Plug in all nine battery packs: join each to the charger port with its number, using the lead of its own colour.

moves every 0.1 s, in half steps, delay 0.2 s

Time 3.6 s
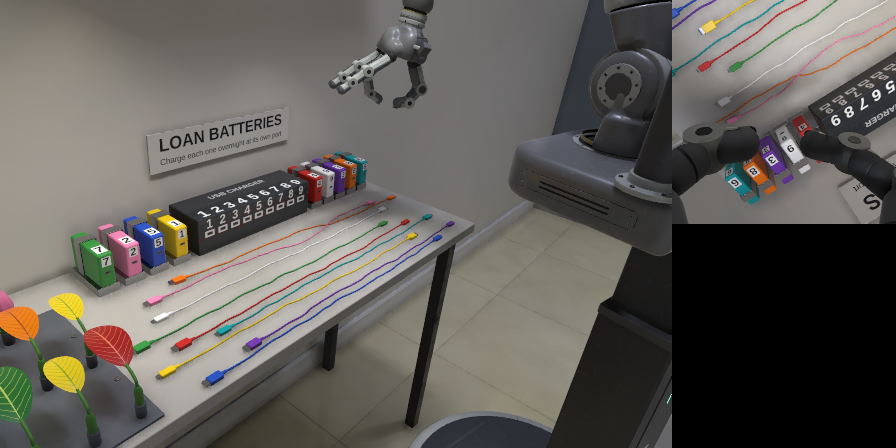C528 R533574545477597490406475477027t500472658i530625657m500522660r470625657e602449493

R496518510491534514500t500505498i500498502m500494497r500498502
R499518516491536514500t500501501i500502498m500503502r500502498
R501518518490540512500
R505518520490544512500m500504502
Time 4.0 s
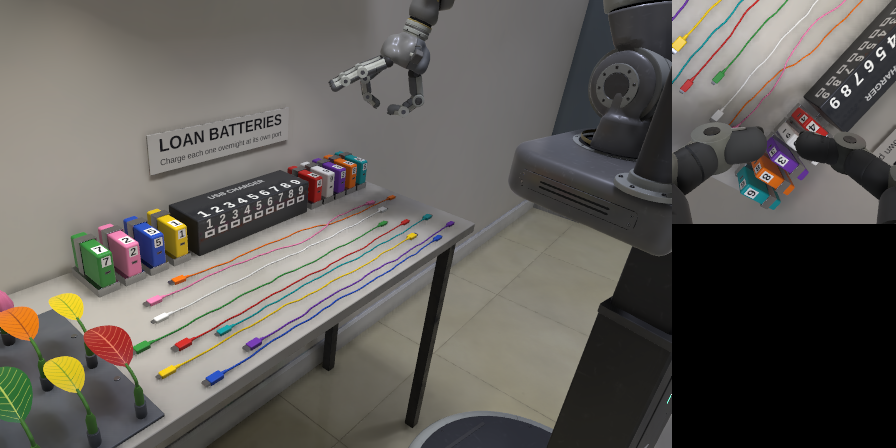C528 R531578547465593491406466504017t500476657i530623658m500517658r470623658e603449496

R509520524488546512500
R513520528488546510500e517506519
R519522531490548508500
R525522533490552508500
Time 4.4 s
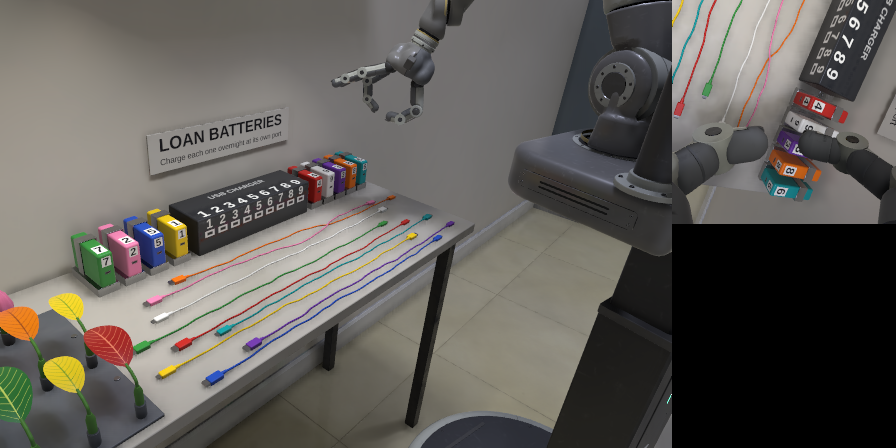C528 R532582552455589497417460538022t500476658i530624657m500521660r470624657e605451499

R531524533488554508500
R537526537488558506500
R543528538486562507500e519506519
R549528538484566507500e523506519
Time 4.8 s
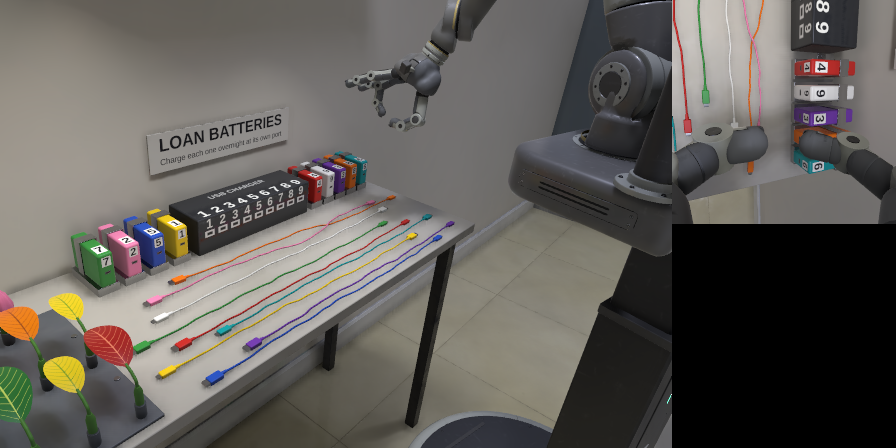C528 R538588560451587508442460571022t500476658i530624656m500521660r470624656e608452503

R558528540484572505500e521506517
R560526542482580505500e521506517
R560522540480582507500e521506515
R553516538482578509500e521506513
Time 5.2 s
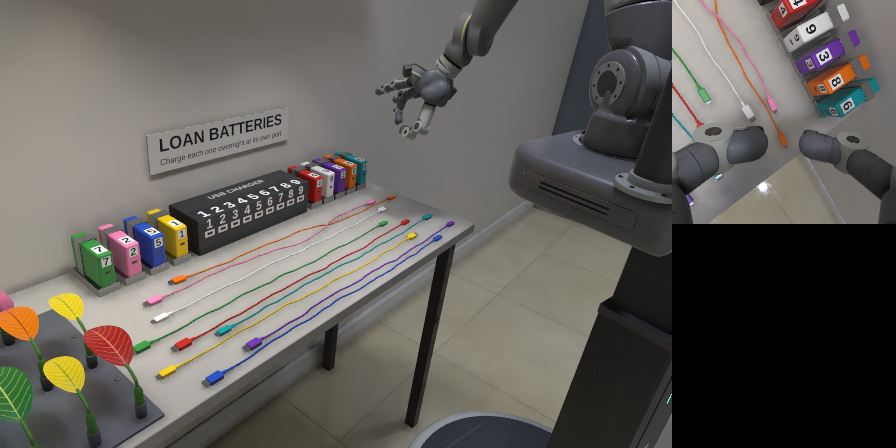C528 R550594569455587523489470595022t500476658i530624656m500521660r470624656e613453507

R547510536484574509500e520504511
R541506530486570511500
R537502529486568513500
R537502527486566513500e510502506
